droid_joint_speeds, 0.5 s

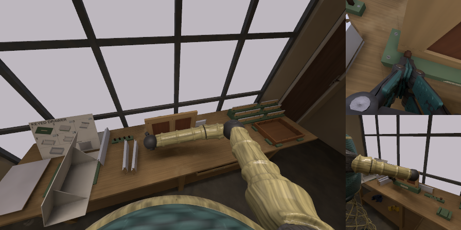R joints 70 21 80 108 34 77 87, 686 115 900, 53 9 -84, 17 -99 0, 0. Torso joints 817. Base. Head -5 41. Camera 132 -8 1674, 75 -6 -65, -8 -100 0

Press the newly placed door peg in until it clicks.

[0.00, 0.01, -0.01, 0.04, -0.01, 0.02, 0.02, 1.00, 0.000, 0.000, 0.000, 0.000, 0.00, 0.00]
